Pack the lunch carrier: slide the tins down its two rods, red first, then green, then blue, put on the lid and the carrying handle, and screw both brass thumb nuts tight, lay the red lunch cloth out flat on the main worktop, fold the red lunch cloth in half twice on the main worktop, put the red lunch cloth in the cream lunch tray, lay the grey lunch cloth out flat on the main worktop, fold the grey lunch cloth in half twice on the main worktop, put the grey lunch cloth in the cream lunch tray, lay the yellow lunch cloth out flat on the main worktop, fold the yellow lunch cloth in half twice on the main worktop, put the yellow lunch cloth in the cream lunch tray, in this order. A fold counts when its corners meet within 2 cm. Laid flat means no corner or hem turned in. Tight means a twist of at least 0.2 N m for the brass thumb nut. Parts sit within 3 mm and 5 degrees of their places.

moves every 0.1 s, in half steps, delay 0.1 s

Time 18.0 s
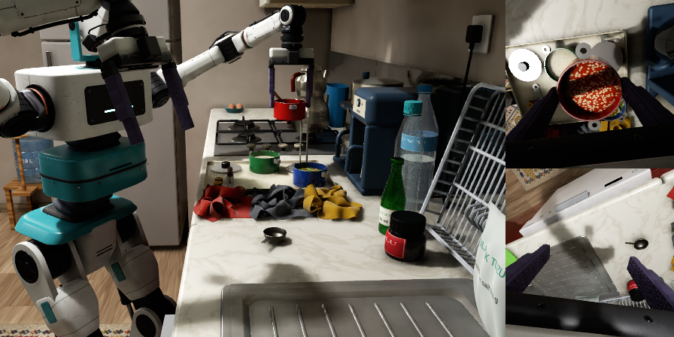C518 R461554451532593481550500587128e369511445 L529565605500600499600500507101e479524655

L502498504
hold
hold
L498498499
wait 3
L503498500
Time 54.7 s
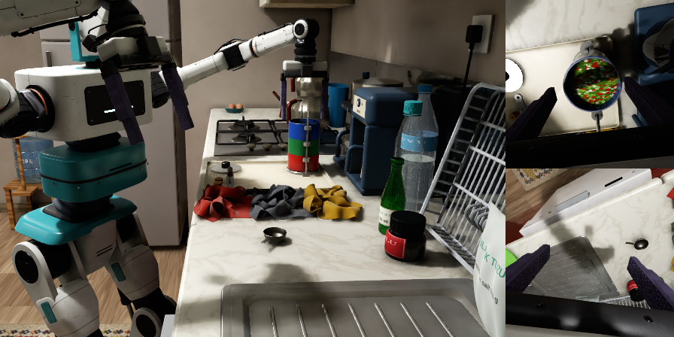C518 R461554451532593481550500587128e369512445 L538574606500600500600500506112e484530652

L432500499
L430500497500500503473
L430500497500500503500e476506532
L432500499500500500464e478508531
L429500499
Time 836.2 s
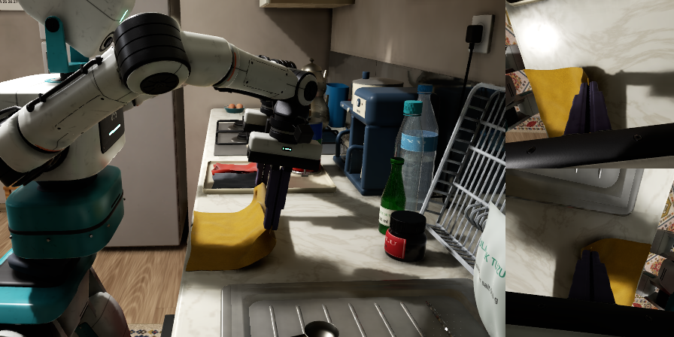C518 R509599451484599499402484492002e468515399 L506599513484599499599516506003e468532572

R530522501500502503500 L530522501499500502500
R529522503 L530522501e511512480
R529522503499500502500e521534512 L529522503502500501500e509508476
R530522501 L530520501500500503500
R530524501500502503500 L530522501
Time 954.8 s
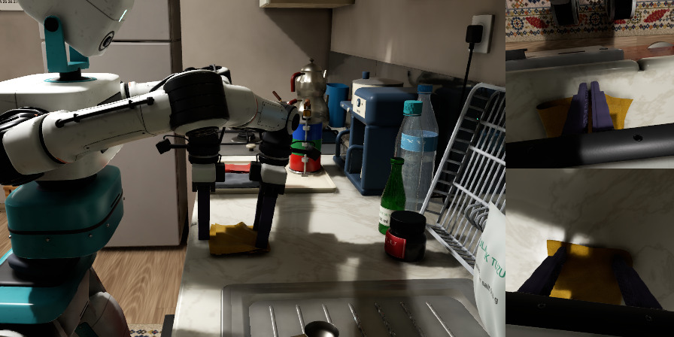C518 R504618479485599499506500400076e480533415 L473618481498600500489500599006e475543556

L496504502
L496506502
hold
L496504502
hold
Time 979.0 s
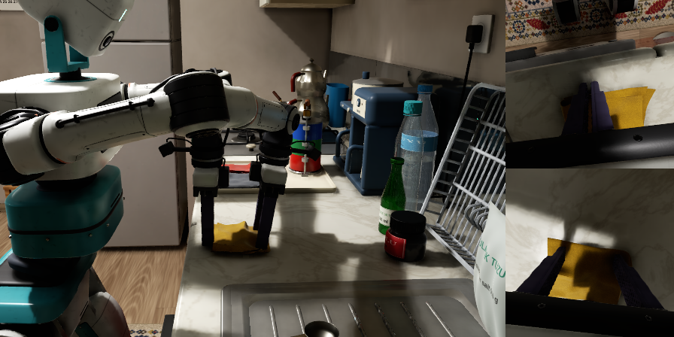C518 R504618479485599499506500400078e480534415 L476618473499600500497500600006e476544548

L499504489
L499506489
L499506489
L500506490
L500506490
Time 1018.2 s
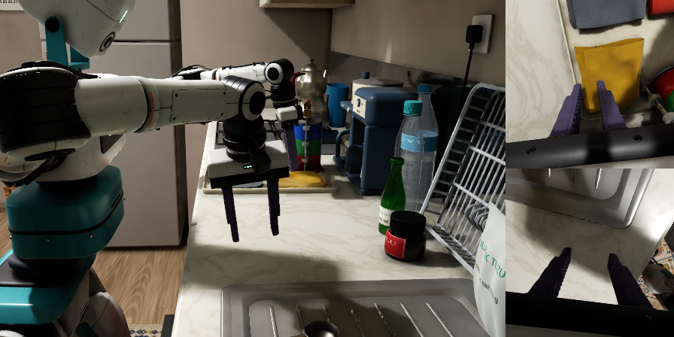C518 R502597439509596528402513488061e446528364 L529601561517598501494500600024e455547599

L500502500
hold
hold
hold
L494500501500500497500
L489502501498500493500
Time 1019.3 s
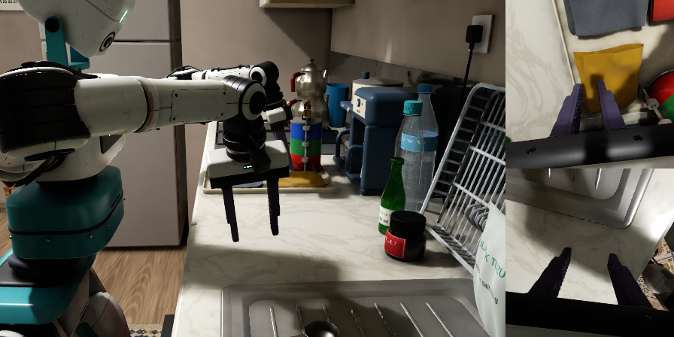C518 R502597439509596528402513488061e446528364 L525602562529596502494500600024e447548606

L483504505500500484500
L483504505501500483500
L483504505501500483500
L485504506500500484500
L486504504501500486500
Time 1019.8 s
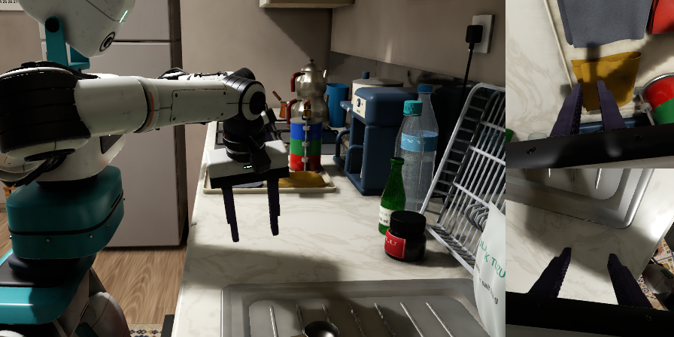C518 R502597439509596528402513488061e446528364 L520603563544590502493500600024e437551613

L490504502500500487500
L493502502500500490500
hold
L498502499
hold
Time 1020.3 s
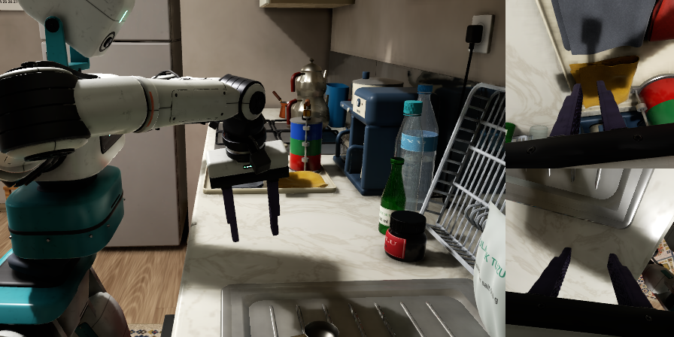C518 R502597439509596528402513488061e446528364 L518603564553585503493501600024e430553616

hold
hold
R503500493498496499500e499494502
R508500481494488498503
R512500469493482497500
R516502461491476495500
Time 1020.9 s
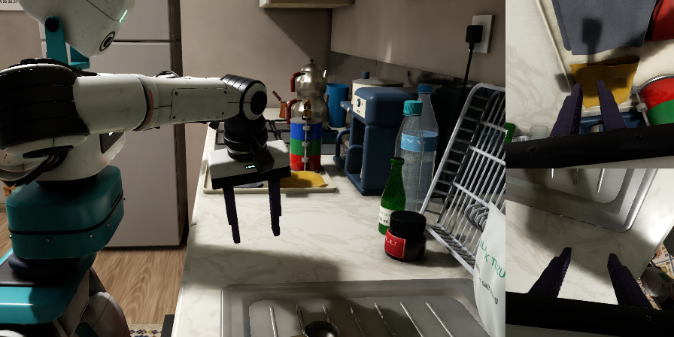C518 R502597437508596526402513484061e446527364 L518603564553585503493501600024e431552616

R517500460491474495500
R517500460491474495500
R517502460491474495500
R520502460489474494504
R520500460489474494500
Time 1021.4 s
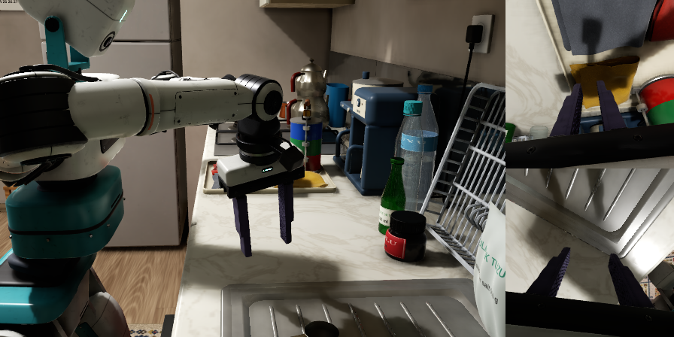C518 R507597427507598521410515460064e446529363 L518604564553585503493501600024e431553616

R519500461491474495500
R519502461491474495500
R519502461491474495500
R520504462491474495500
R520506462490474497503e505498504
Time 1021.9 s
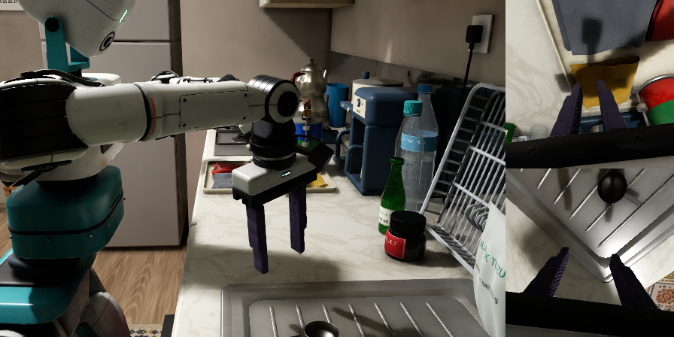C518 R512597416507599514424515437068e446531363 L518604564553585503493501600024e431552616

R522508464491474498500e506496505
R522510464491474498504
R522514461491474498500
R523514462493474497500
R522516464493474497500
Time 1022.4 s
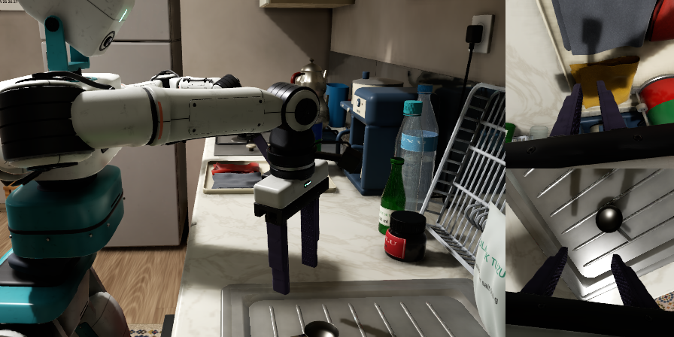C518 R518600405506599508443510419072e448531364 L518604564553585503493501600024e431552616

R522516464490474497500
R522518464490474497503
R522518466493476497500
R518514471494480498500
R514510480496486499500
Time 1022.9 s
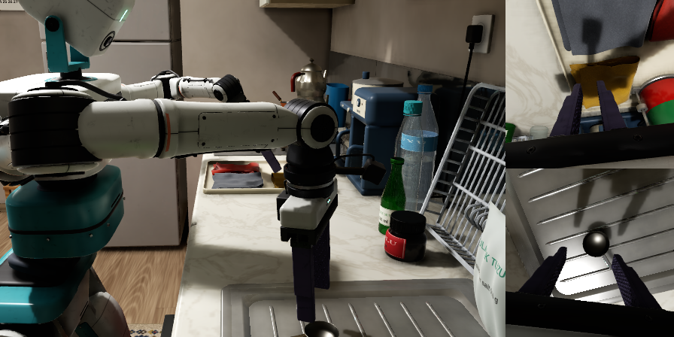C518 R524604396508600502465505407075e450534364 L518604564553585503493501600024e431552616

R508504491497492497500
hold
hold
hold
hold
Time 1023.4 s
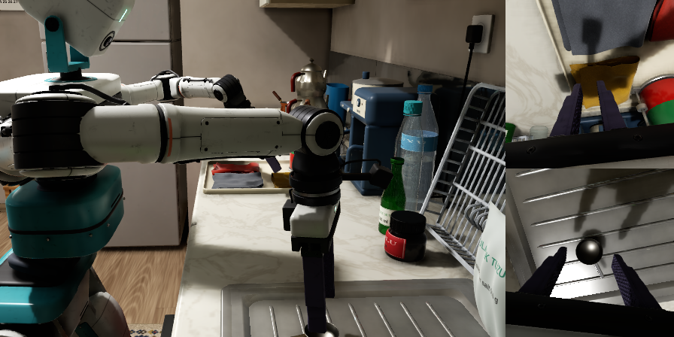C518 R526606393509600500471503404075e450534364 L518604564553585503493501600024e431552616

R500504500
R500508500
R500510500499500502497
R502510501
R502512501
R502512501
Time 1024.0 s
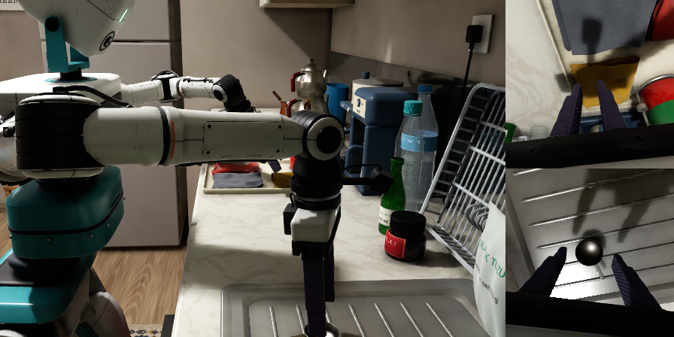C518 R526608393508600500471502404075e451535365 L518604564553585503493501600024e431552616

R500510500
R500510500
R499512502
R499512502
R500512500502500501500
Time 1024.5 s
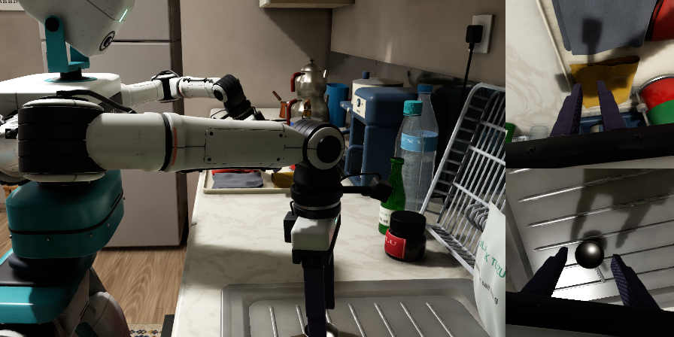C518 R526611393508600500471502404072e451536365 L518604564553585503493501600024e431552616

R502510501
R502510501
R500510500501500498497
R500512500
R500512500500500500500
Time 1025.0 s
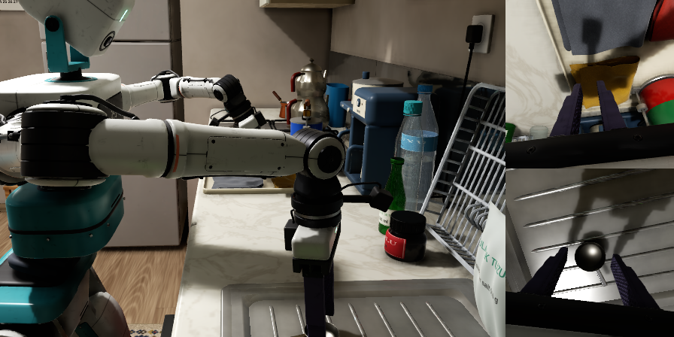C518 R526614393508600501471503404072e452537364 L518604564553585503493501600024e431552616

R500512500
R500510500
R500510500
hold
R500502500
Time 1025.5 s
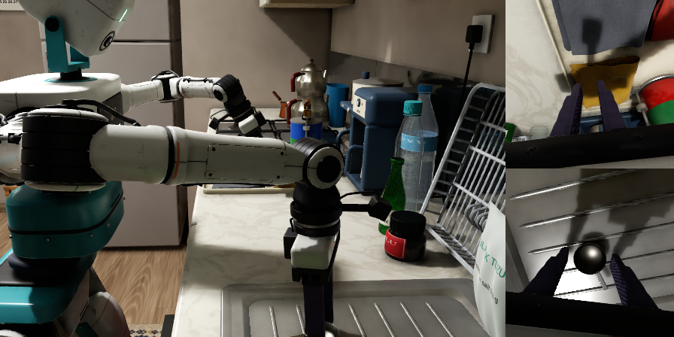C518 R526617393508600501471503404069e452538364 L518604564553585503493501600024e431552616

hold
hold
R500500500500500500497
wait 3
R500500500500500500497
hold
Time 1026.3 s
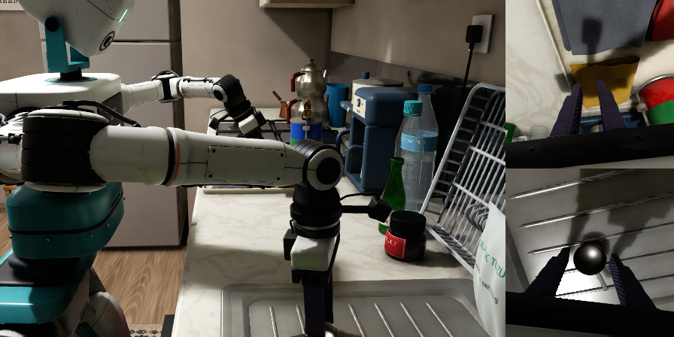C518 R526617393508600501471503404066e452538364 L518604564553585503493501600024e431552616

R500500500500500500497
hold
R500500500500500500497
hold
R500500500500500500497
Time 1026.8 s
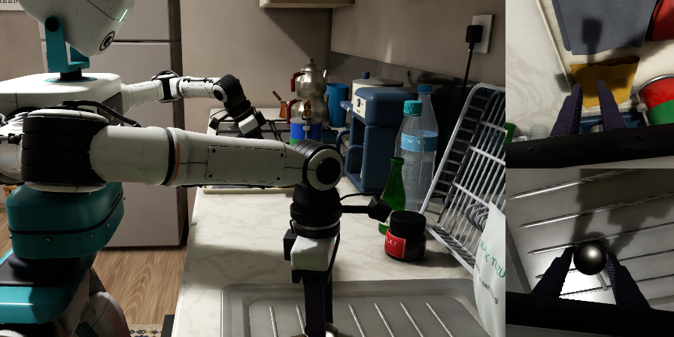C518 R526617393508600501471503404057e452538364 L518604564553585503493501600024e431552616

hold
R500500500500500500497
hold
R500500500500500500497
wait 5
R502488501e497486503
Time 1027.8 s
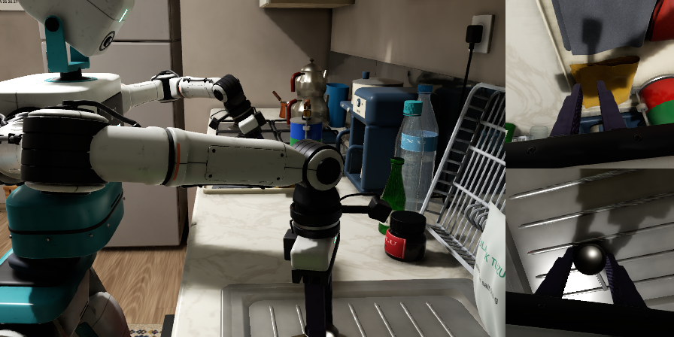C518 R526617393508600501471503404051e452538364 L518604564553585503493501600024e431552616

R500474503e499484504
R499468507500498500500
R500472513500496500500
R498480522500492500500
R496488527499488502500
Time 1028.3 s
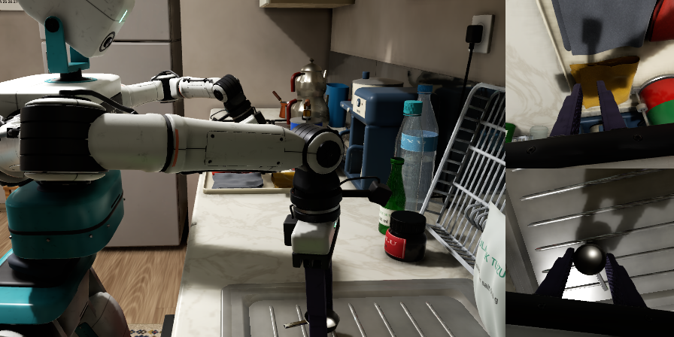C518 R526611395509600501473503404051e452535365 L518603564553585503493501600024e431553616

R496492533499488502500
R496494540500488500500
R492494548500486500500
R491494552500486500500
R490496554500486500500
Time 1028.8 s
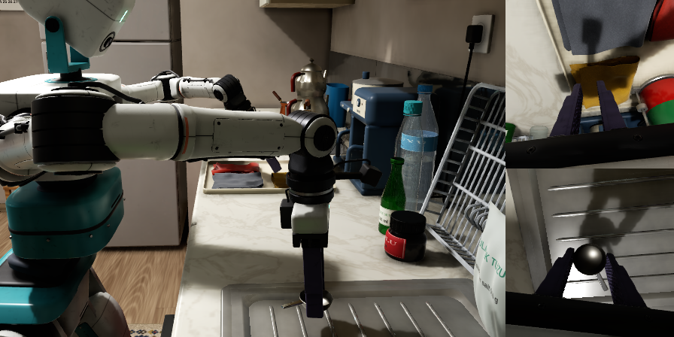C518 R525609405508600501484502401051e454534368 L518603564553585503493501600024e431553616

R490498556502488501500
R491496559503488500500e516486521
R489498561501486498500
R489498561500486500500
R489498561502488501500
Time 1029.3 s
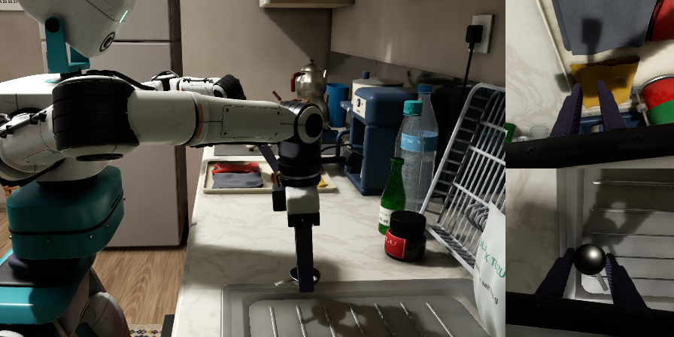C518 R522608421508600503497503400051e458531373 L518604564553585503493501600024e431553616

R491498559502488501500
R491500555500486500500
R491500552500486500500
R490500551500486500500
R490502551500486500500
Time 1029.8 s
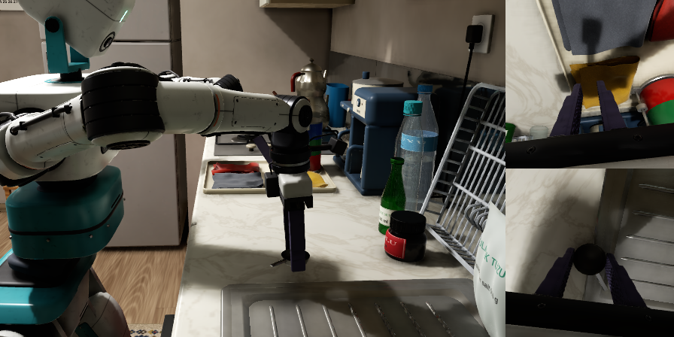C518 R519608436507600503510503401051e464529380 L518604564553585503493501600024e431553616

R491502552501486498500
R491502552501486498500
R490502554500486500500e518490535
R490502554502486501500
R491502552502488501500
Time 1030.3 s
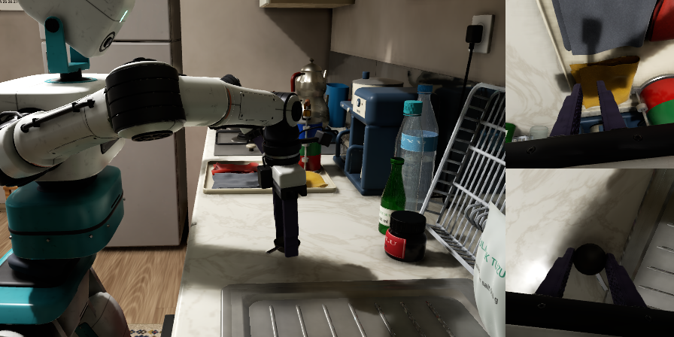C518 R517608451507600504523502403051e469528388 L518603564553585503493500600024e431553616

R490504551500488500500
R491504552500486500500
R492506551500486500500
R492506548500486500500
R493506546501486498500
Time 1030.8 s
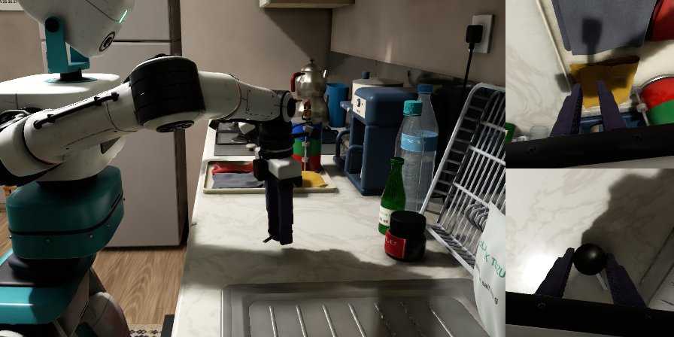C518 R514609465506600505535503406051e474528398 L518604564553585503493501600024e431553616

R494508542501486498500
R497514539500490500500
R497520536502494501500
R497522529
R499520517501498498500
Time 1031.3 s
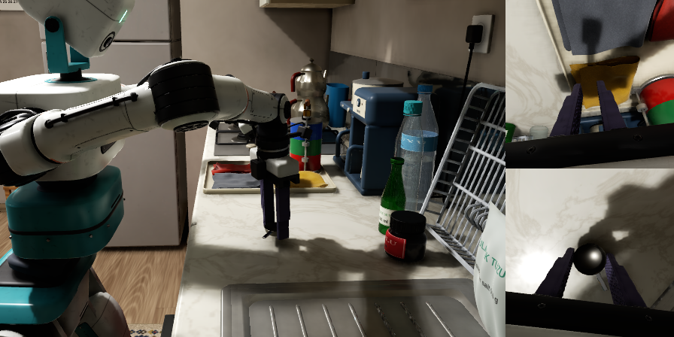C518 R513613477505600506545503411051e477530406 L518604564553585503493501600024e431553616

R499514507
R500506503500500500500
hold
hold
hold
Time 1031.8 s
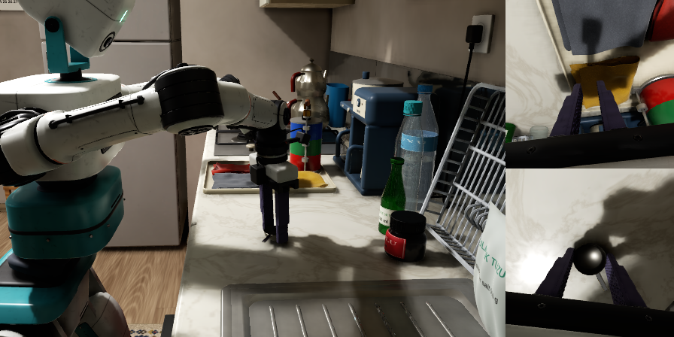C518 R513616479505600506546503411051e478531408 L518604564553585503493501600024e431553616

hold
R498502499
R498504499
R501506498
hold
R500504500
hold
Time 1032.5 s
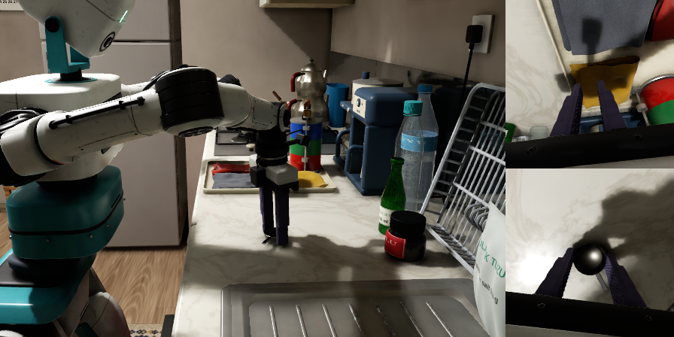C518 R513617479506600506545503411051e478532408 L518603564553585503493501600024e431553616

R499504502
R500506500
hold
R500500500
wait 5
R500500500500500500507
hold
hold
hold
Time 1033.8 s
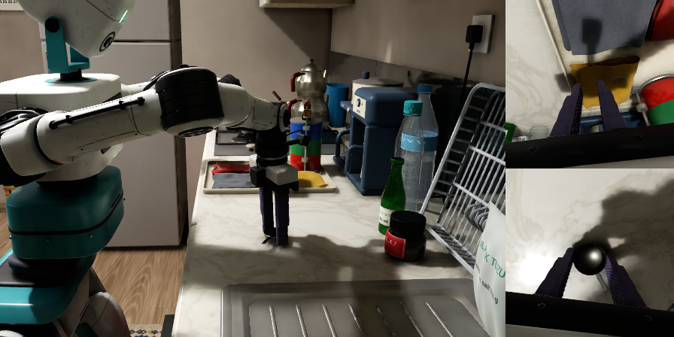C518 R513617479505600506545503411051e478532408 L518604564553585503493501600024e431553616

hold
hold
R500500500500500500514
hold
hold
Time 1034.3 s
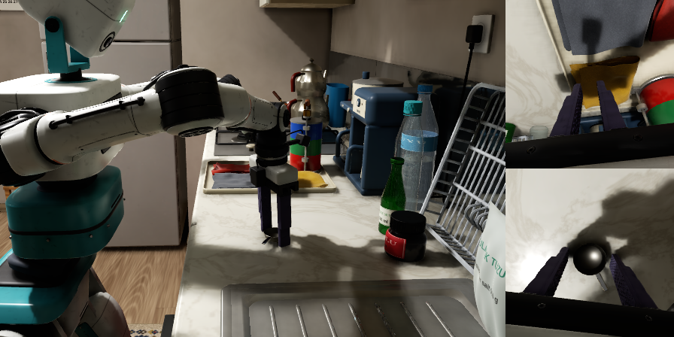C518 R513617479505600506545503411072e478532408 L518604564553585503493501600024e431553616

hold
R500500500500500500504
hold
R500496500
R499488502
R500478500
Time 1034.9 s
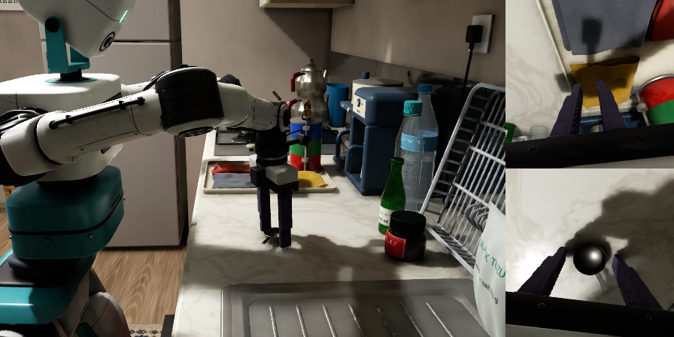C518 R513617479505600506546503411076e478532408 L518604564553585503493501600024e431553616

R500468500
R500462500500500500504
R497462500
R496464499499500502508
R489464501
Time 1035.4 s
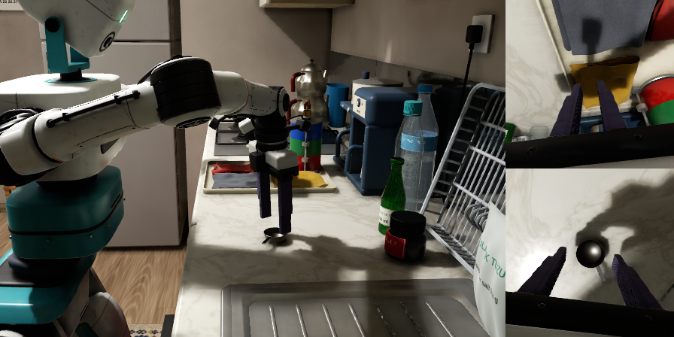C518 R512608479506600506545503411076e477528407 L518604564553585503493501600024e431553616

R482466500500500500504
R476468498
R473470499
R476476498
R484486497
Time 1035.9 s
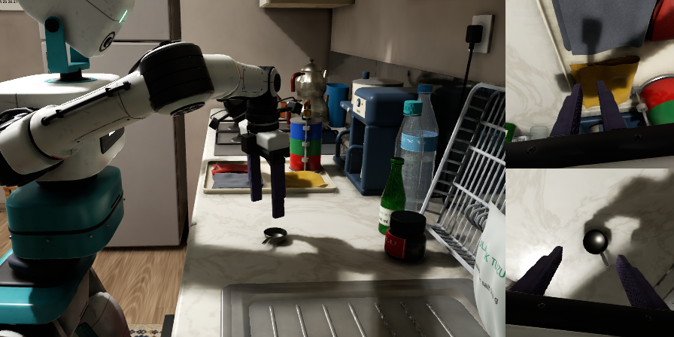C518 R507599479506600506545503411088e474523406 L518603564553585503493501600024e431553616

R493494499
R497500500500500500503
hold
hold
hold
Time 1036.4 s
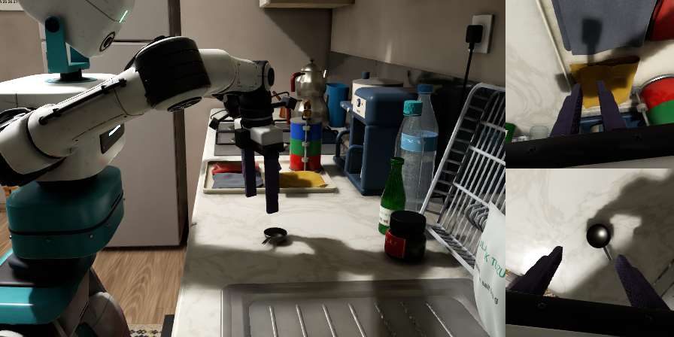C518 R505597478506600506545503411088e474522405 L518604564553585503493501600024e431553616

hold
hold
L493498499500500503503
L483494499499500507507
L474490500498500512500
L468488502499500514507
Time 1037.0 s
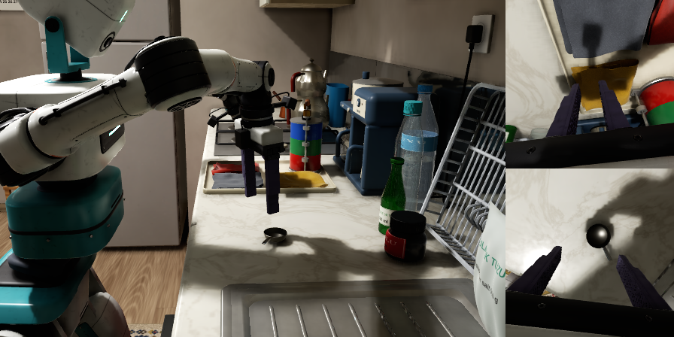C518 R505597478506600506545503411091e474522405 L515603564549587503494501600031e431552616

L464488499500500516500
L463492498500500516505
L464494497500500516500
L464494497499500517506
L463496495499502517500
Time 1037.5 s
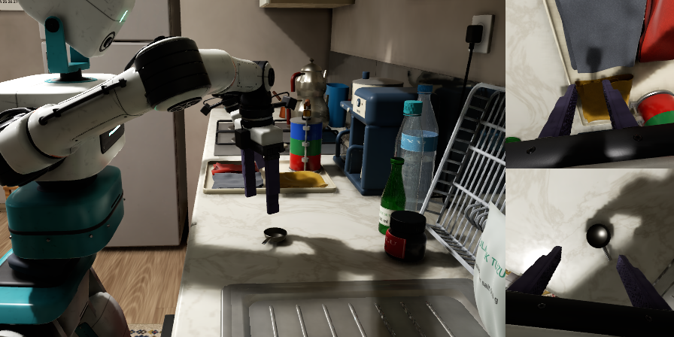C518 R505597478506600506545503411091e474522405 L505600564537593502494500600048e430550616

L463498495499500517506
L463500495499500517500
L465500495500500516506
L464500494500500516500
L464500491499500517507
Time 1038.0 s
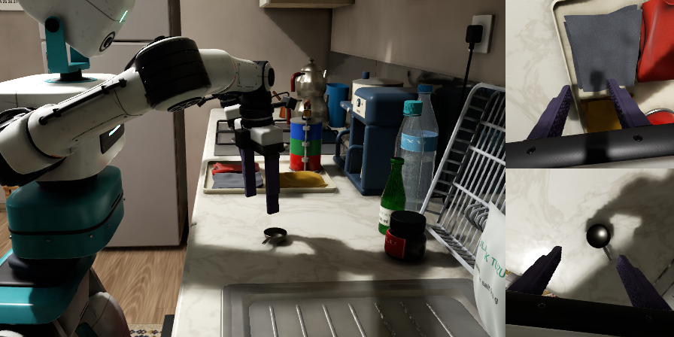C518 R505597478506600506545503411091e474522405 L495600562522598502494500600060e431549616

L464500491499500517500
L465500492499500517503
L471502492500500513500e505492497
L479502494500500510500e500490500
L490500497e500494500
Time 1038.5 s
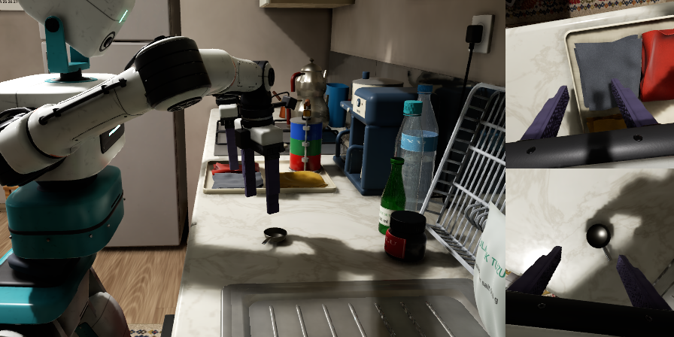C518 R505597478506600506545503411091e474522405 L486600560509600501494500600070e433548615

Le500500500
L500500500
hold
hold
hold
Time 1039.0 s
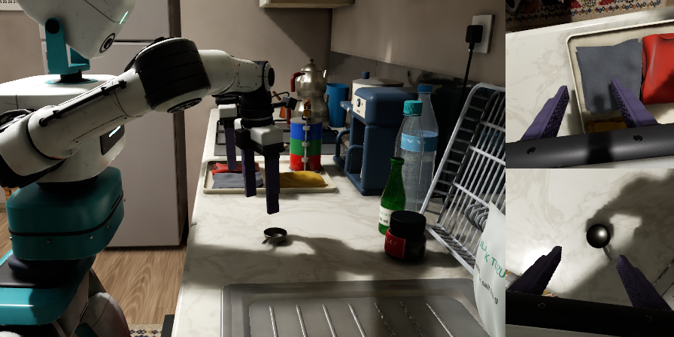C518 R505597478506600506545503411091e474522405 L486600560507600501494500600070e433548615

R497496500 L499496507500500500503
R493492499500500500505 L499492514500500497509
R486488499 L497486523499500494500
R482488500500500500508 L494484529499500494507
R480486499 L495484532501500496500
R481486498499500502504e493482497 L496484533501500496506
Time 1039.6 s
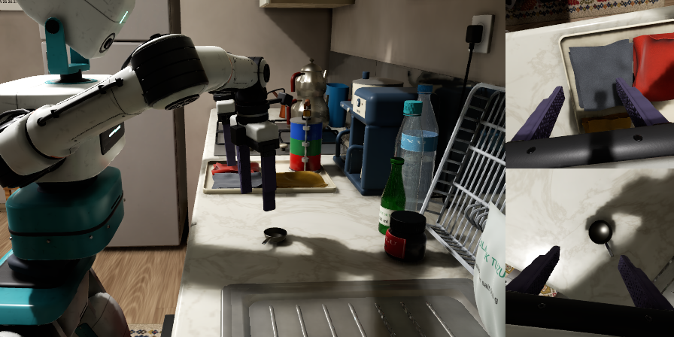C518 R502595478506600506545503411099e473521404 L485597564510599500494500600085e428548617

R481486498 L495484535501500496500
R480486499500500500504 L495484535501500493506
R480488499 L494486533501500493500
R480488499500500500503 L495486532501500496507
R480488499 L496488533501500496500
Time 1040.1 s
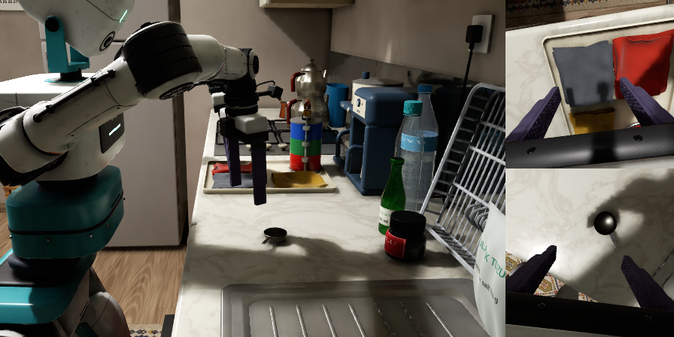C518 R497591478506600506545503411107e471517402 L484593574516599501494500600097e419548620

R481488498500500500504 L495488535499500494506
R480488499 L495488535499500494500
R480488499500500500504 L495488535502500494507
R480488499 L495488535502498494500
R480488499 L495490535501498496503
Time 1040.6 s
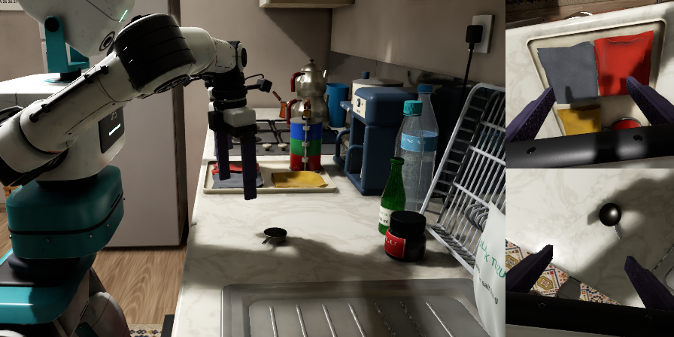C518 R491588478506600506545503411118e469515401 L482589583521598501494500600117e410550622

R483492499 L497492529501500496500
R488494498 L496494520
L498496509
R500500500499500502503 L500500503
R500500500
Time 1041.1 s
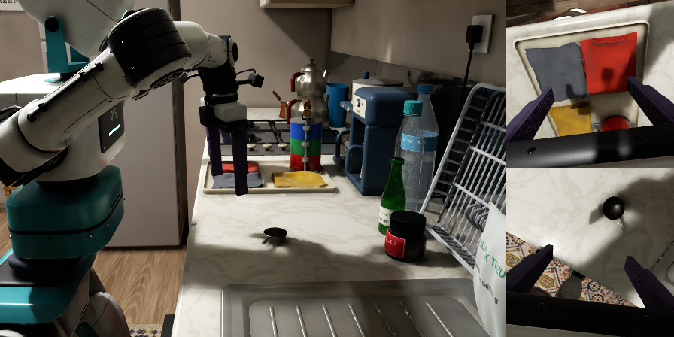C518 R488585477506600506545503411118e467514400 L481587590524597501494500600120e405551623

hold
hold
hold
hold
hold
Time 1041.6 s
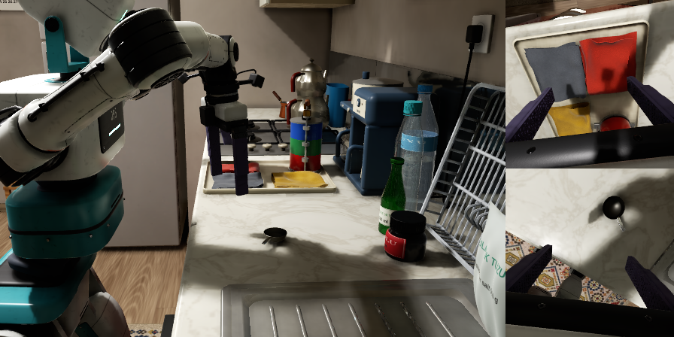C518 R488585477505600505545502411121e468514400 L481587590524597502494500600120e405551623

hold
hold
hold
hold
hold
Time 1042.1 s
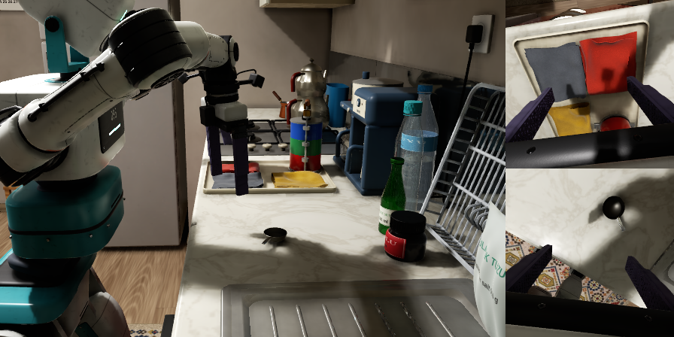C518 R488585477505600505545502411121e468514400 L481587590524597502494500600120e405551623

hold
hold
hold
hold
hold
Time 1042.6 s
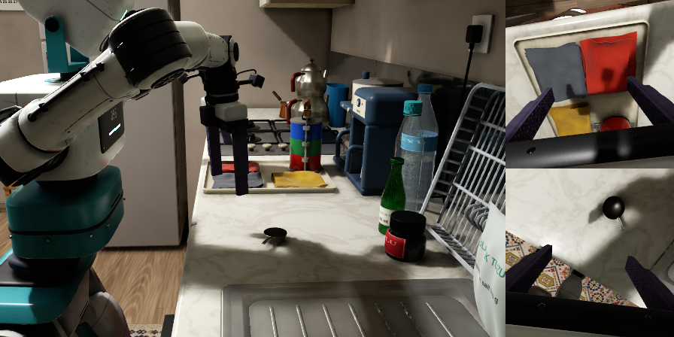C518 R488585477505600505545502411121e468514400 L481587590524597502494500600120e405551623

done
